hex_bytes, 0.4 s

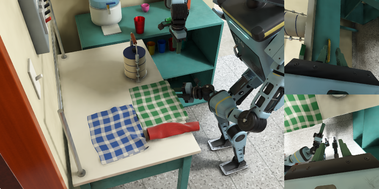R 152 844 1226, 0 100 -1, -28 0 96, 46. L 131 1101 1161, -92 26 30, 25 97 -8, 28. Base. Camera 1145, -2 69 72, 100 3 0

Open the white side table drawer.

80080080080080080095F7807DB8E87F77F87F6C4D800800800
